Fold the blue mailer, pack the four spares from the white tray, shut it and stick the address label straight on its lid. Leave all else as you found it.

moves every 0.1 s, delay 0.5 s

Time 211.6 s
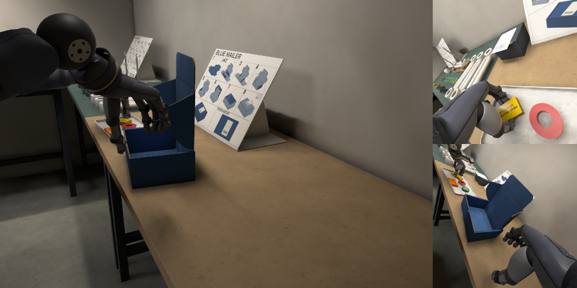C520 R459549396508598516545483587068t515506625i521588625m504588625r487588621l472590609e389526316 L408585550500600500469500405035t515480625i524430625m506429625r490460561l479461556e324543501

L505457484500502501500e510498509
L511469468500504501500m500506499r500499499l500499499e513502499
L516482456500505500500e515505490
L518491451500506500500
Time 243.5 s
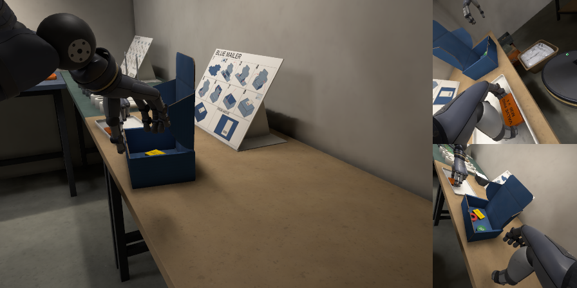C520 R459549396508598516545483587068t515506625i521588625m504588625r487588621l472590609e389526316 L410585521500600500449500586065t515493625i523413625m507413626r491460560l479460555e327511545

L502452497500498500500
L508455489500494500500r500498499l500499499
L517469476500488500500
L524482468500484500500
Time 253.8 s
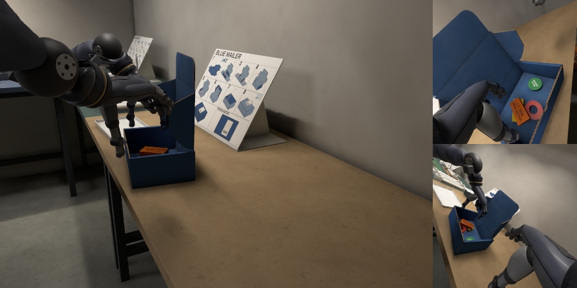C520 R462544395523587544540450577096t515488623i521605624m504607626r487607622l472605602e409473296 L446562466500600501403500522078t515500624i524407625m507407626r490459566l479461560e357534517

R504488513511512490500e496524503 L485498549
R503487515510513490500e493530504 L490498534500501500500
R503487515509513491500 L496499514
R505488514509513491500
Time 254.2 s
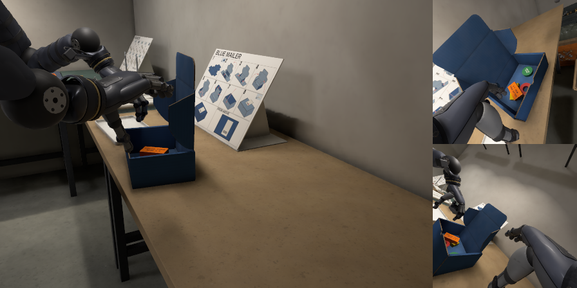C520 R464538395534570563533429562096t515487623i521606624m504607625r487607622l472605602e408477296 L431560480500600500403500526078t515500624i524407625m507407626r490459566l479461560e340527531

R506488513510514491500
R506486514510514490500
R505486516509513490500
R505487524508513492500
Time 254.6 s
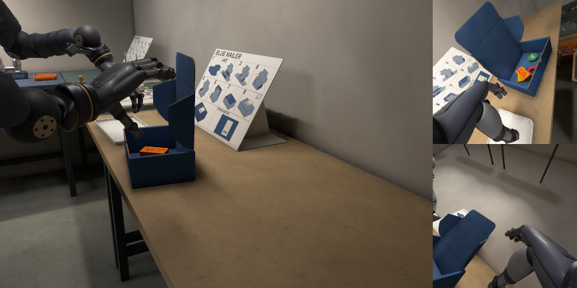C520 R466532401554553565531415543096t515487623i521606624m504607626r487607622l472605602e405489297 L426560497500600500404500529078t515500624i524407625m507407626r490459566l479461560e332518540

R505489533507513495500
R504494542503511499500
R502499549499509503500e496547553
R501501552498507505500
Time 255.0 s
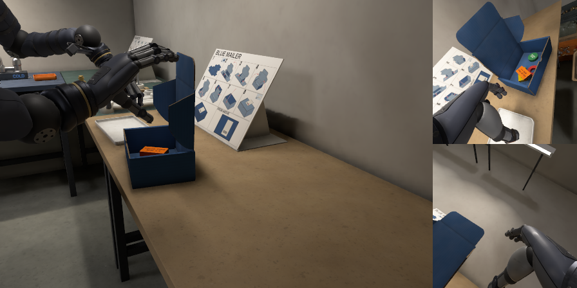C520 R469526407573535559526407524096t515487623i521606624m504607625r487607622l472605602e399508304 L426560496500600500404500529078t515500624i524407625m507407626r490459566l479461560e332518540

R500502552497505505500
R502503550496505506500
R505504549496505507500
R509507547496504508500
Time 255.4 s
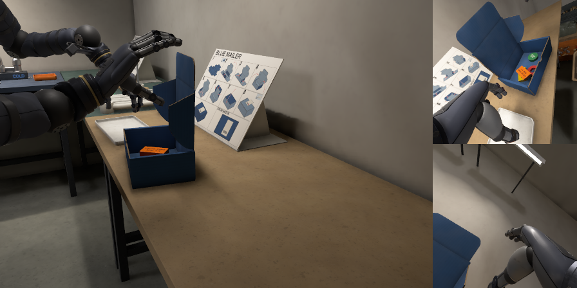C520 R472522421584528547525404513096t515487623i521606624m504607625r487607622l472605602e395530324 L426560496500600500404500528078t515500624i524407625m507407626r490459566l479461560e332518540

R513508544496503509500
R510506529497502506500
R504502511
R501500499500500501500
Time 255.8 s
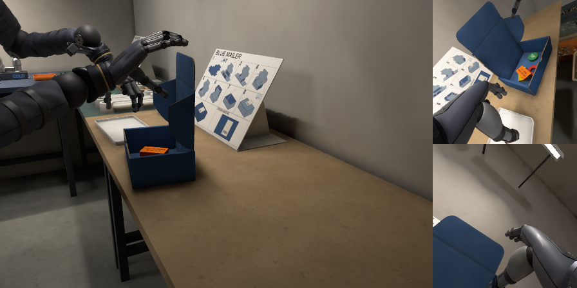C520 R472524443585537538534407515096t515487623i521606624m504607625r487607622l472605602e395543349 L426560496500600500404500528078t515500624i524407625m507407626r490459566l479461560e332518540

R500499497
hold
hold
hold
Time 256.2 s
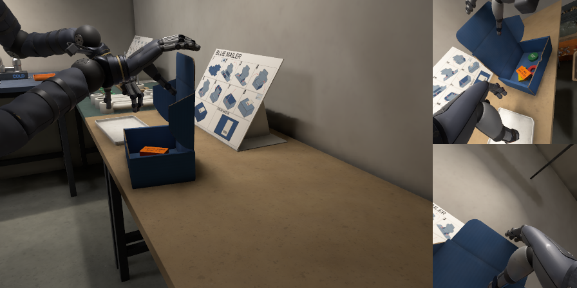C520 R476527459582547532543412518096t515487623i521606624m504607625r487607622l472605602e398545365 L426560497500600500404500528078t515500624i524407625m507407626r490459566l479461560e332518540

hold
R501500499 L499500500
R501500499
hold
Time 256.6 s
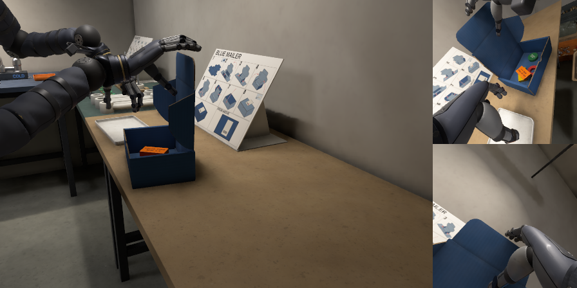C520 R476527458582547533544412518096t515487623i521606624m504607625r487607622l472605602e398545364 L426560496500600500404500528078t515500624i524407625m507407626r490459566l479461560e332518540

hold
hold
L500500500
hold
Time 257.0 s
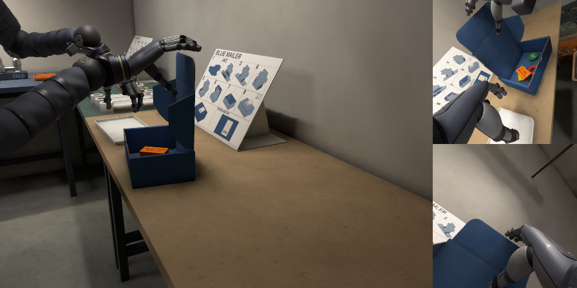C520 R477527458582547533544412518096t515487623i521606624m504607625r487607622l472605602e398545364 L426560496500600500404500528078t515500624i524407625m507407626r490459566l479461560e331518540

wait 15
R498510499 L504496505497505495500t500492500i500508500m500508500
R496519499500501499500 L507491509494510490500t500488500i500512500m500512500
R488517497501501498500 L508489512493511488500t500489500i500512500m500512500
R481511495501500497500 L508489512492511487500t500489500i500511500m500511500
R479509494501500497500i500493503 L509489513492511487500t500492500i500505500m500505500
R480510494501500497500i500491504l500498501 L510489513493511488500t500497500i500505500m500505500
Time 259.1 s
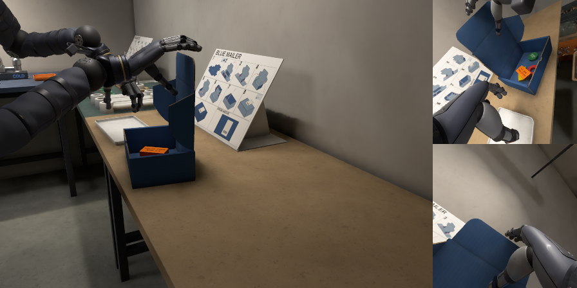C520 R477527458582547533544412517096t515487623i521606624m504607625r487607622l472605602e397545364 L426560497501600500404501529078t515500624i524407625m507407626r490459566l479461560e331517541

R483511495500500497500i500488505 L511490513493511488500t500498500i500502500
R486512496500500497500i500486505 L512491512492511488500t500498500i500503500m500503500
R487513496500499498500i500485506 L513491512491511488500t501490498i499506499m499505498r500500498l500500498
R487515496500499498500i500483506l500498501e497499490 L513491510490511490500t500499500i500499500m499500500r499500500l500499500
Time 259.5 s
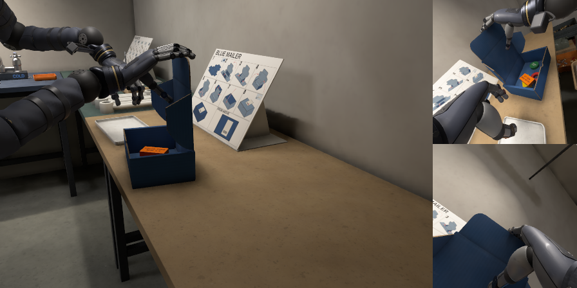C520 R471532456584543533540410515096t515487623i521613621m504607625r487607622l472605602e392546361 L430555501518598488412521543049t515486625i524422625m507422626r490459566l479461560e326508546

R486518496500500499500i500483506l500498501e496499491 L514493506488508497500i500498500m500498500r500500501l500500501
R485521496i500483506 L515495502486504504500l500500501
R483524495i500482506 L514497499485502509500
R483526495498500503500i500481506 L512499498486501512500
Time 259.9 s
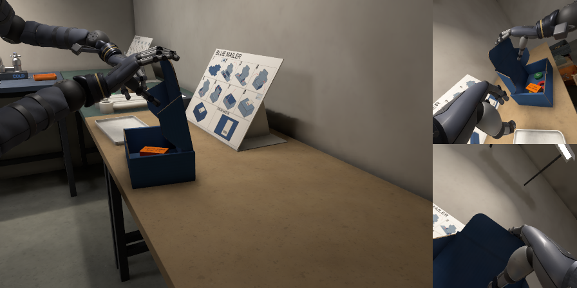C520 R463533454587537534535407513096t515487623i521613621m504607625r487607622l472604602e389546357 L434550506532591474426541553042t515482625i524426625m507426626r490459566l479461560e326509546

R484525494496500507500i500485504 L511500498486500512500
R485522494494500512500 L510500497486500512500
R488519495494500516500i500496501 L509499497487500512500
R494517496493500517500i500496501l500501500 L509499497487500512500
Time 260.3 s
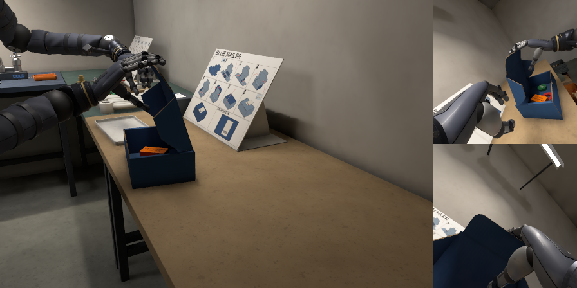C520 R456537452588534535532406511096t515488623i521610623m504607625r487607622l472603603e386545353 L440547507530584454432552551042t515481624i524425625m506425625r490460566l479461560e334515542

R501515499493500518500i500495501e490501503 L511500497487500512500
R506512500493500518500i500495501l500501500 L512501498487500512500
R510507502493500518500i500497501l500501499 L511500498487500512500
R512504503493500517500i500501500m500498500 L511500497486500512500
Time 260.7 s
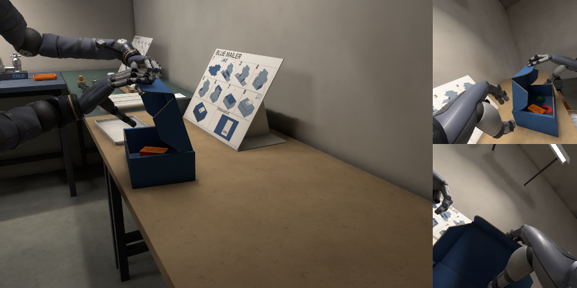C520 R448546449583546533542411517096t515488623i521600626m504607625r487607622l472602603e378545350 L444546506516576437423549540042t515482625i524425625m506425625r490460566l479461560e342517541

R508502503495500511500i500504499m500497500 L510500497486500512500e520500494
R503502501498500505500i500506498m500495501 L510500498487500512500
Ri500506498m500494501 L511500498487500512500
Ri500505498m500494501 L511501497486500512500
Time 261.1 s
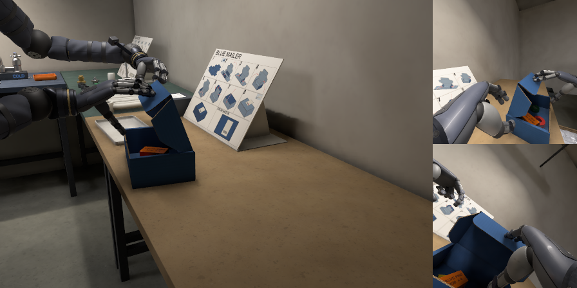C520 R448552448569567527562426524096t515488623i521597627m504609625r487607622l472603603e376546353 L447546504503564423415542531042t515482625i524425625m506425625r490460566l479461560e351518538

Ri500505498m500494501 L510501497487500512500
Rm500494502 L510501498487500512500
L510501498487500512500
L511501497486500512500
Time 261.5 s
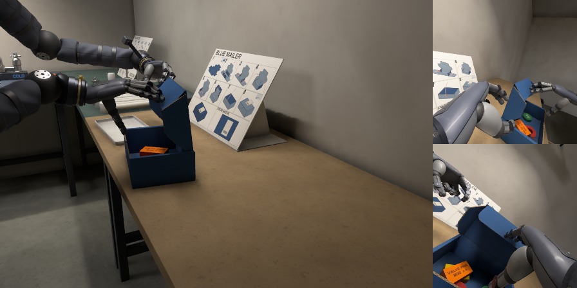C520 R450552449560576524571435528096t515488623i521600626m504610624r487607622l473601604e377546355 L451545503493546412408532524042t515482625i524425625m506425625r490460566l479461560e359519535

L511501497486500512500
L510501498488500511500
Rm501497501 L506501499493500507500
hold
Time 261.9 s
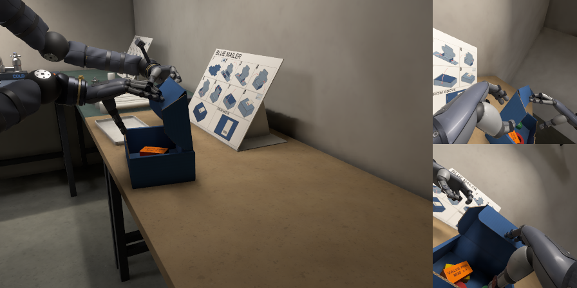C520 R450552449560576524571435528096t515488623i521601626m504606625r487607622l473601604e377546355 L455544501487525404404520519042t515482625i524425625m506425625r490460566l479461560e367519530

hold
L500500500500500500500
Rm500498500
hold
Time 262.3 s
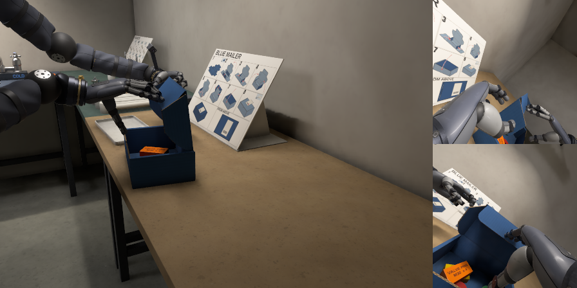C520 R450552449560576524571435528096t515488623i521601626m504605626r487607622l473601604e377546355 L459544500484505401402507516042t515482625i524425625m506425625r490460566l479461560e374519526

Rm500499500
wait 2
Rm499499500
hold
Rm499499500
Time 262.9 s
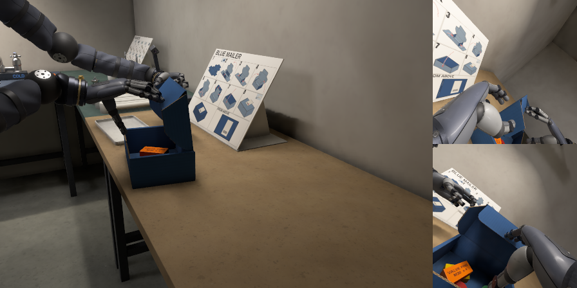C520 R450553449560576524571435528096t515488623i521601626m504605626r487607622l473601604e377546355 L459544500484503401401506516042t515482625i524425625m506425625r490460566l479461560e374519526

hold
Rm500499500
hold
R501500499500500500500t500509502i500499500m500495501r500496500l499495502
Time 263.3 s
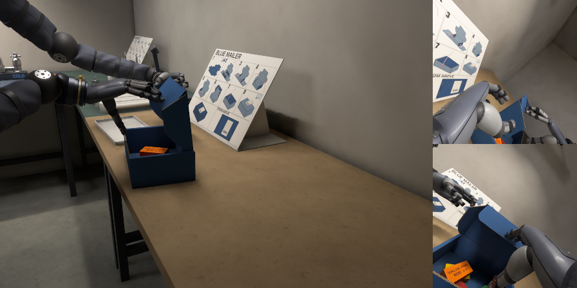C520 R450553449560576524571435528096t515488623i521601626m504606625r487607622l473601604e377546355 L459544500484503401401506516042t515482625i524425625m506425625r490460566l479461560e374519526

R500493495503498494500t500517502i500491500m500487501r500488500l500489505
R498486490506496487500m500487500r500488500l500488505
R497484486507495485500t500511500i500494499m500488500r500488500l500487502
R497485484507493485500t500509499i500493499m500488500r500488500l499488501
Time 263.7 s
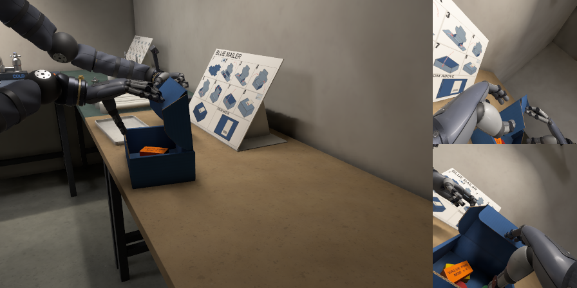C520 R450553449560576524571435528096t515488623i521601626m504606625r487607622l473601604e377546355 L459544500484503401401506516042t515482625i524425625m506425625r490460566l479461560e374519526

R498488480507490487500t500510499i500490499m500488500r500488500l499491499
R498494475507487490500t500511500i500490500m500502500r500488500l499498499
R499497472507485491500t500504500i500489500r500494500l500499500
R499498472507484492500t500503500i500495500r500495500
